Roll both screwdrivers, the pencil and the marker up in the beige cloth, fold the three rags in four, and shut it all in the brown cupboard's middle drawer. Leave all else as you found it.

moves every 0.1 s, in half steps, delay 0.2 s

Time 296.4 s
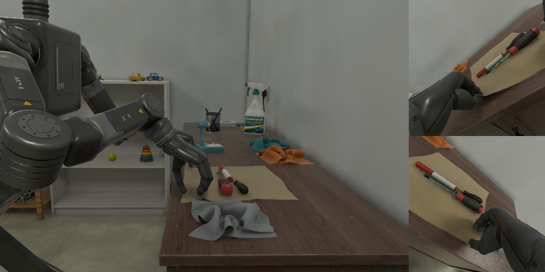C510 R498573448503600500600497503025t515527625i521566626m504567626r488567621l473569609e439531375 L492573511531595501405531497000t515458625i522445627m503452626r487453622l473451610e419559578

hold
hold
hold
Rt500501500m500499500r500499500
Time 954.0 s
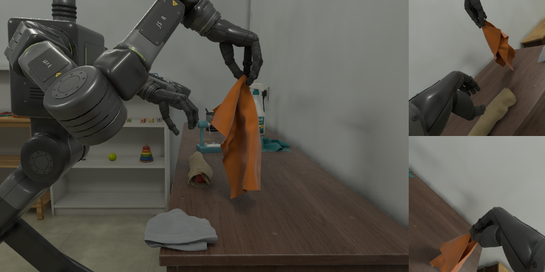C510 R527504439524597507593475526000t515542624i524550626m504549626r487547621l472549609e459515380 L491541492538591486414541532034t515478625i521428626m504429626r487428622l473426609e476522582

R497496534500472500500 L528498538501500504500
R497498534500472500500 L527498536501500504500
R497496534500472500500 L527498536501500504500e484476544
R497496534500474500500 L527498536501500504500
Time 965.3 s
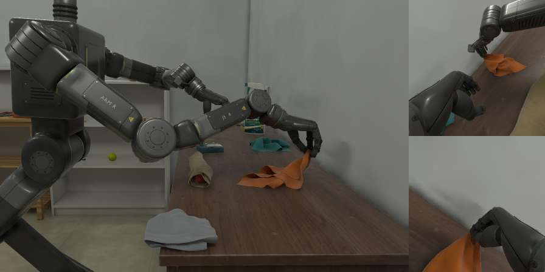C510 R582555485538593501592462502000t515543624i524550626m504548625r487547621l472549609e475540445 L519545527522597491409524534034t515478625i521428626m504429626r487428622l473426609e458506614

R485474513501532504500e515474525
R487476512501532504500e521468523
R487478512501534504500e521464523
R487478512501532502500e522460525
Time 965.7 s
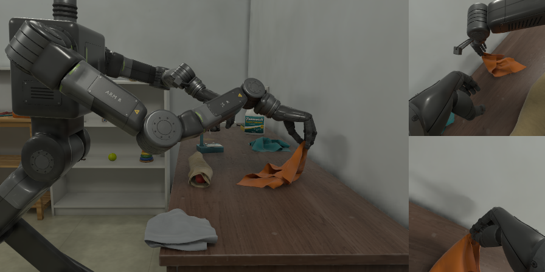C510 R579550488535594493591465479000t515543624i525550626m504548625r487547621l472549609e478536449 L519545527522597491409524534034t515478625i521428626m504429626r487428622l473426609e458506614

R486478510501532504500e520458527
R487476512501532504500e520454532
R487476512501532504500e521450536
R487476512501532504500e517448539
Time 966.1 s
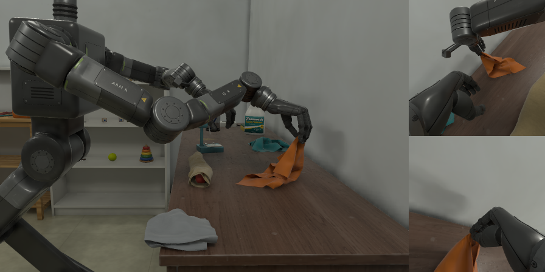C510 R576546490530594486585467460000t515543624i525550626m504548625r487547621l472549609e482528454 L519545527522597491409524534034t515478625i521428626m504429626r487428622l473426609e458506614

R488480510501530504500e515448537
R488482510501526502500e512452534
R491486505501518502500e509460524
R494490502501512502500e505472517
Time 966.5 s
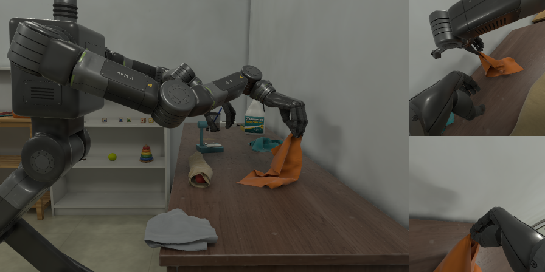C510 R574543493526595481577468444000t515543624i525550626m504548625r487547621l472549609e485519461 L519545527522597491409524534034t515478625i521428626m504429626r487428622l473426609e458507614

R496494499e503484510
R498496499500502500500
R498496499
hold
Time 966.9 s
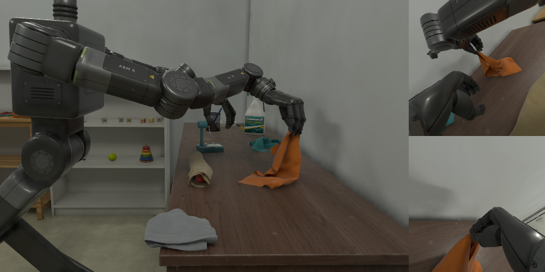C510 R574542493524595481575469441000t515543624i525550626m504548625r487547621l472549609e485515463 L519545527522597491409524534034t515478625i521428626m504429626r487428622l473426609e458506614

hold
hold
hold
R496492495
R493486491500496500500e505498482
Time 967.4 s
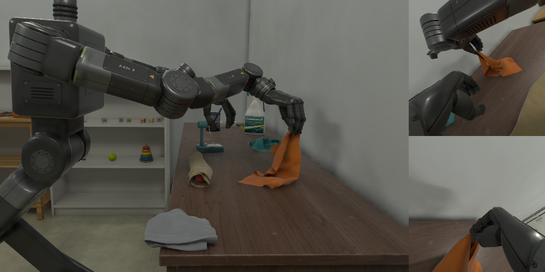C510 R574542493524595481575469441000t515543624i525550626m504548625r487547621l472549609e485515463 L519545527522597491409524534034t515478625i521428626m504429626r487428622l473426609e458506614

R490476486500492500500e511498459 L499496496499500502500
R486468481502488501500e513496444 L501496496497500503500
R483462476502484501500e515496435 L503494495495498504500
R480454473501482502500e510496435 L501494496495498505500
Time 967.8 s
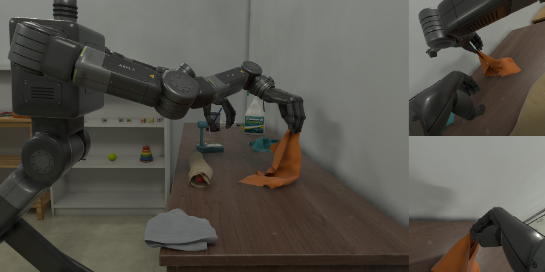C510 R572539491525595482577469445000t515543624i525550626m504548625r487547621l472549609e487515456 L519545527521597490409523533034t515478625i521428626m504429626r487428622l473426609e458506614

R477454471501480502500e508498440 L501496496493500506500
R478450473501480502500 L501496498493500506500
R480452473503480503500 L501496498495500505500
R480452473503480503500 L501496498495500505500
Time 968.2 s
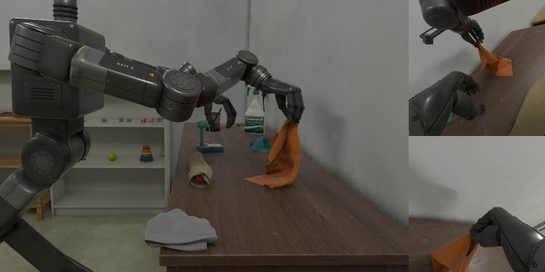C510 R569530486526595486584470455000t515543624i525550626m504548625r487547621l472549609e489515444 L520544526518597486408521532034t515478625i521428626m504429626r487428622l473426609e458506614

R479452471501482502500 L503496495495500505500
R479452471501482502500 L502496493493498506500
R479454469501482502500 L503496489491498507500
R480456468501482502500 L505494482488498508500
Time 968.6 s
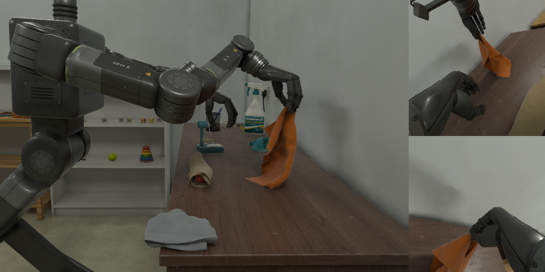C510 R565521481526596490590472466000t515543624i525550626m504548625r487547621l472549609e489514435 L520544526514598483407518531034t515478625i521428626m504429626r487428622l473426609e458506614

R480458466500482500500 L510494476486498510500
R479458464500482500500 L511496472484498511500
R479458464501482502500 L510496470484498511500
R479458464501482502500 L512496468482496509500
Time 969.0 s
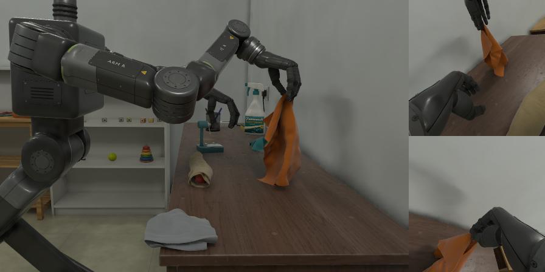C510 R562513475527596493593472477000t515543624i525550626m504548625r487547621l472549609e488513426 L522543522508596474405515528034t515478625i521428626m504429626r487428622l473426609e460507612

R479458464501482502500e494484456 L512494468482496509500
R479458464500482500500 L512496469482496511500
R479456464500482500500 L512496468484498511500
R479458464501482502500 L512496468484498511500
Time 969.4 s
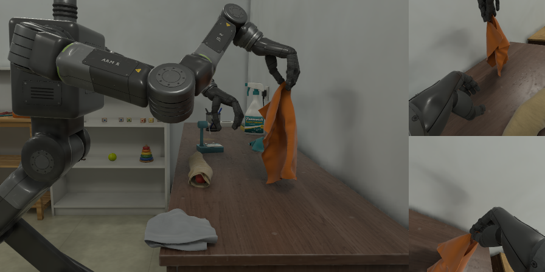C510 R558506469527596497596473488000t515543624i525550626m504548625r487547621l472549609e487510418 L524543515502593463404511524034t515478625i521428626m504429626r487428622l473426609e463509609

R479460462501482502500m501494497 L512496468482498509500
R479460462501484502500 L512496468482496511500
R479462464500486500500 L510496464482496511500e515506481
R481462464500490500500 L511496459481494512500
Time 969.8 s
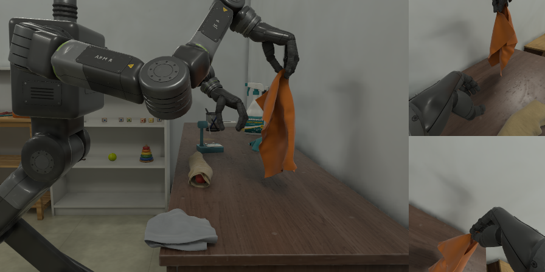C510 R554498462526597500597474500000t515543624i525550626m504549626r487547621l472549609e485508411 L527542509496588453403507522034t515478625i521428626m504429626r487428622l473426609e466511605

R483466461500492500500 L512496455478494510500
R483466461500494500500 L511498451478492510500
R483468461500494500500 L510498449479492512500
R481468462500494500500 L510498449477492513500
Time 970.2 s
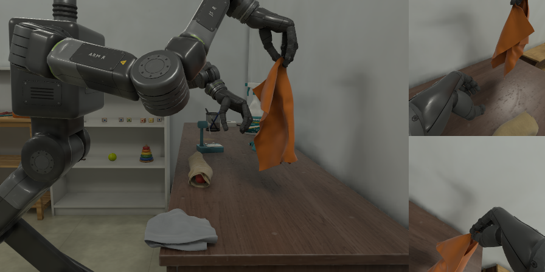C510 R551492455526597501596474505000t515543624i525550626m504549626r487547621l472549609e483505405 L529542500491580441402502517034t515478625i521428626m504429626r487428622l473426609e469514600

R483468461 L510498449477494513500
R483468463500496500500 L511498451478494510500
R484470465500494500500 L510496454480494510500
R485476471 L507498460482494509500
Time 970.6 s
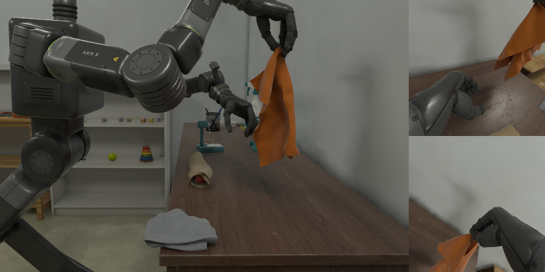C510 R548486447526597502596474508000t515543624i525550626m504549626r487547621l472549609e481503401 L532541489487570429401496513034t515478625i521428626m504429626r487428622l473426609e472518594

R488480479 L506498471487496506500
R492486488500498500500 L503498482491496505500
hold
R498496499 L499498498
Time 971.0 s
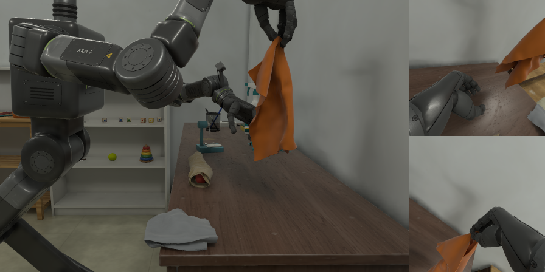C510 R546482443526597503596474511000t515543624i524550626m504549626r487547621l472549609e480501398 L533541483486562423401492511034t515478625i521428626m504429626r487428622l473426609e473522589

hold
hold
hold
hold
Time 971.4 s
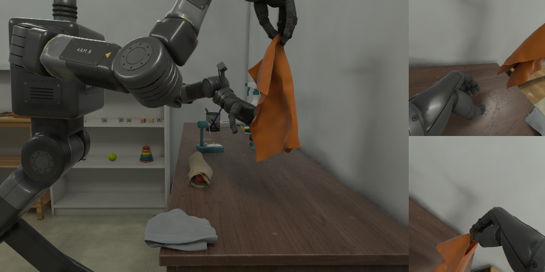C510 R546482442526597503596474511000t515543624i524550626m504549626r487547621l472549609e480501398 L533541482487561422401491510034t515478625i521428626m504429626r487428622l473426609e473522589

hold
hold
hold
R497498505 L497498503
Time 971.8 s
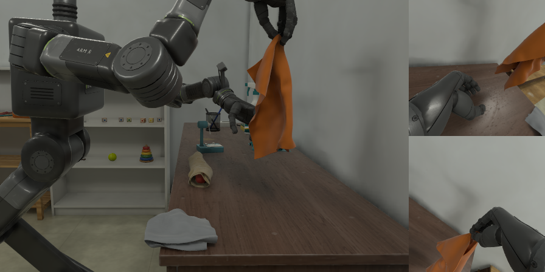C510 R546482442526597503596474511000t515543624i524550626m504549626r487547621l472549609e480501398 L533541482487562422401491510034t515478625i521428626m504429626r487428622l473426609e473522589

hold
hold
hold
hold
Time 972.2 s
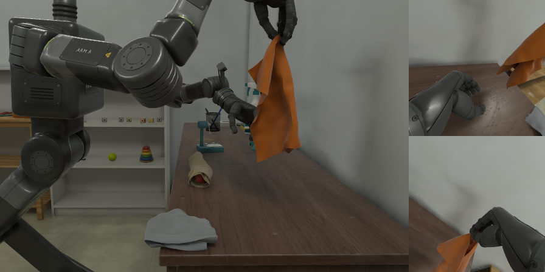C510 R546482443526597503596474511000t515543624i524550626m504549626r487547621l472549609e480501398 L533541483487562422401491510034t515478625i521428626m504429626r487428622l473426609e473522589

R498496501
hold
hold
hold
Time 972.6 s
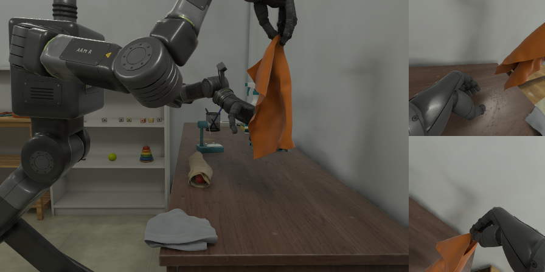C510 R546482443526597503596474511000t515543624i524550626m504549626r487547621l472549609e480501398 L533541483487562422401491510034t515478625i521428626m504429626r487428622l473426609e473522589

hold
hold
hold
hold
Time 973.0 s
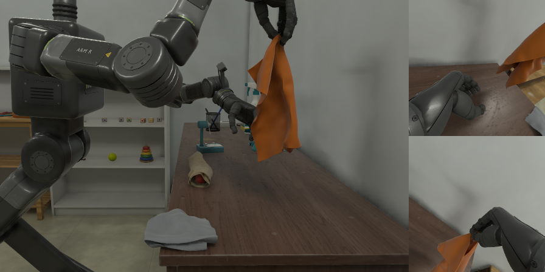C510 R547482443526597503596474511000t515543624i524550626m504549626r487547621l472549609e480501398 L533541483487562422401491510034t515478625i521428626m504429626r487428622l473426609e473522589

hold
hold
hold
hold
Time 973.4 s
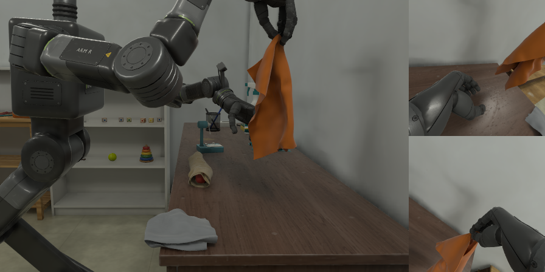C510 R546482443526597503596474511000t515543624i524550626m504549626r487547621l472549609e480501398 L533541483487562422401491510034t515478625i521428626m504429626r487428622l473426609e473522589

hold
hold
hold
hold
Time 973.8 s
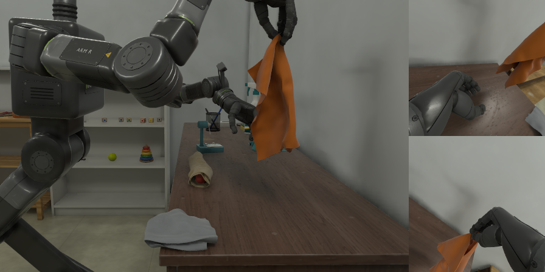C510 R546482443526597503596474511000t515543624i524550626m504549626r487547621l472549609e480501398 L533541483487562422401491510034t515478625i521428626m504429626r487428622l473426609e473522589

hold
hold
hold
hold
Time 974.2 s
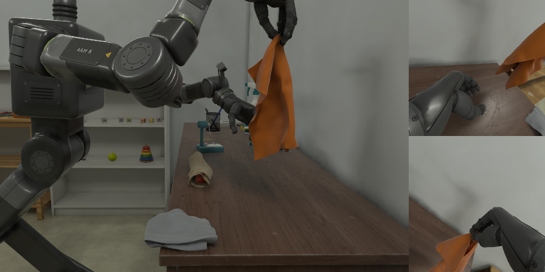C510 R546482443526597503596474511000t515543624i524550626m504549626r487547621l472549609e480501398 L533541483487562422401491510034t515478625i521428626m504429626r487428622l473426609e473522589

hold
hold
hold
hold
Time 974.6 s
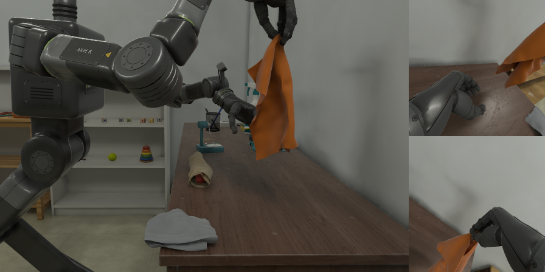C510 R546482443526597503596474511000t515543624i524550626m504549626r487547621l472549609e480501398 L533541483487562422401491510034t515478625i521428626m504429626r487428622l473426609e473522589

hold
hold
hold
hold
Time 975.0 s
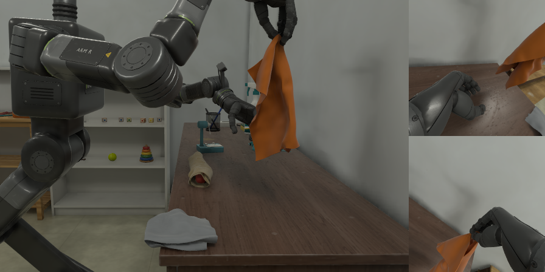C510 R546482443526597503596474511000t515543624i524550626m504549626r487547621l472549609e480501398 L533541483487562422401491510034t515478625i521428626m504429626r487428622l473426609e473522589

hold
hold
hold
hold
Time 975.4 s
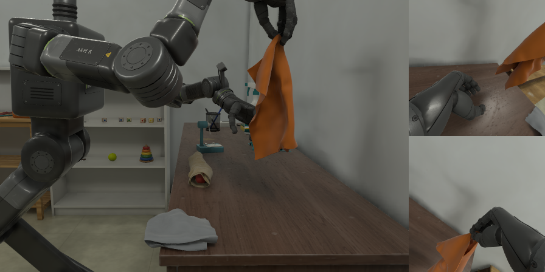C510 R546482443526597503596474511000t515543624i524550626m504549626r487547621l472549609e480501398 L533541483487562422401491510034t515478625i521428626m504429626r487428622l473426609e473522589

hold
hold
hold
hold
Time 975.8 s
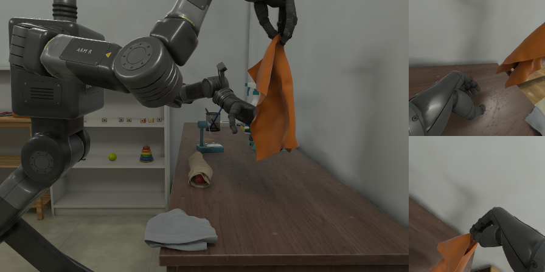C510 R546482443526597503596474511000t515543624i524550626m504549626r487547621l472549609e480501398 L533541483487562422401491510034t515478625i521428626m504429626r487428622l473426609e473522589

hold
hold
hold
hold
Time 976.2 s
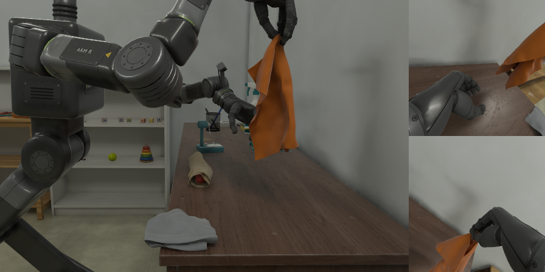C510 R546482443526597503596474511000t515543624i524550626m504549626r487547621l472549609e480501398 L533541483487562422401491510034t515478625i521428626m504429626r487428622l473426609e473522589

hold
hold
hold
hold
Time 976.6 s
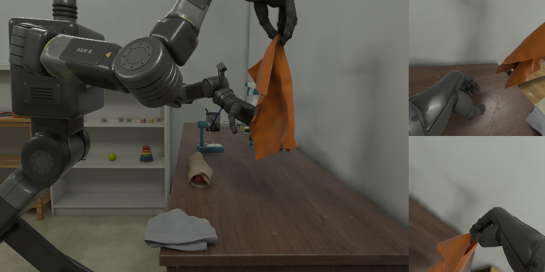C510 R546482443526597503596474511000t515543624i524550626m504549626r487547621l472549609e480501398 L533541483487562422401491510034t515478625i521428626m504429626r487428622l473426609e473522589

hold
hold
hold
hold
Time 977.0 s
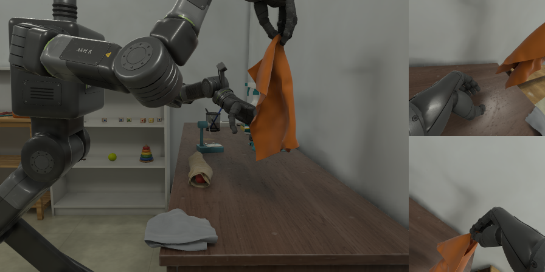C510 R546482443526597503596474511000t515543624i524550626m504549626r487547621l472549609e480501398 L533541483487562422401491510034t515478625i521428626m504429626r487428622l473426609e473522589

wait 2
R496498501500502500500 L498496501
R496498501500506500500 L498496501499498498500
R497498503500510500500 L499496498499496498500
R499496502500514500500 L499496496499494498500
R499496502500518500500 L498496492499492498500
R497496503500522500500 L498496492498492499500
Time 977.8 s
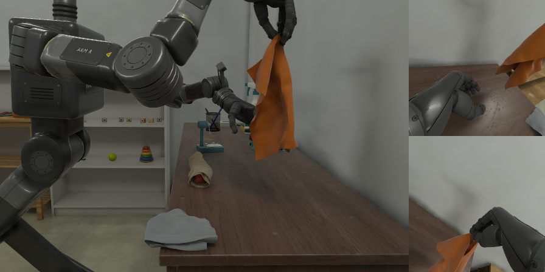C510 R546482443526597502596474507000t515543624i525550626m504549626r487547621l472549609e480501399 L534541482488562422401492509034t515478625i521428626m504429626r487428622l473426609e473523588

R497496503500522500500 L498496492498492499500e502504493
R497498503500522500500 L500494494499490498500
R499498502498522501500 L498494492499490496500
R499498502498524499500 L498496492499490496500
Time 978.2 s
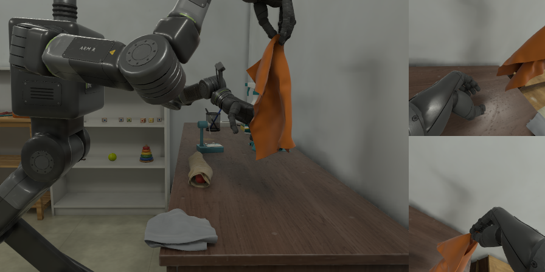C510 R546482443526597498596474492000t515543624i525550626m504549626r487547621l472549609e482500401 L534540481494561421400493502034t515478625i521428626m504429626r487428622l473426609e473524587

R497498503500524500500e507486510 L498496492499492498500
R497498503500522500500e502478501 L500496492499492498500
R499496502500522500500e501470498 L500494492498492499500
R498496501500522500500e501468498 L498496492498490499500
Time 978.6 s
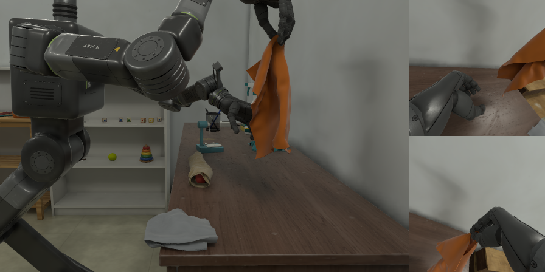C510 R546482443525597494594474477000t515543624i525550626m504548626r487547621l472549609e483497403 L534540479500561421400495496034t515478625i521428626m504429626r487428622l473426609e473526585

R499496502500524500500e502468499 L498496492499490498500
R497496503500522500500e503468503 L498496492499490498500
R497496503500522500500e501468502 L498496492499492498500
R499498502500522500500e501464502 L498496492497492497500
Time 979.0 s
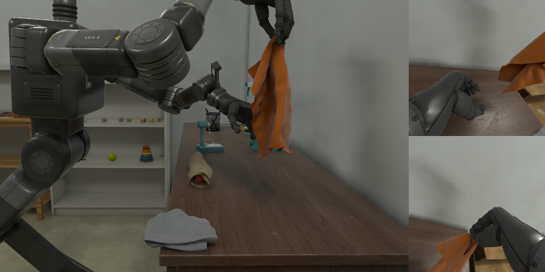C510 R546482443524597491590474464000t515543624i525550626m504548625r487547621l472549609e483491403 L535539477505560420400496491034t515478625i521428626m504429626r487428622l473426609e473528582

R499498502500524500500e495448495 L500494492499490496500
R499498502500524500500e492440494 L500496492499490498500
R497494503500522500500e491438496 L500492492499490498500
R497498503500522500500e495446505 L498498492498492499500
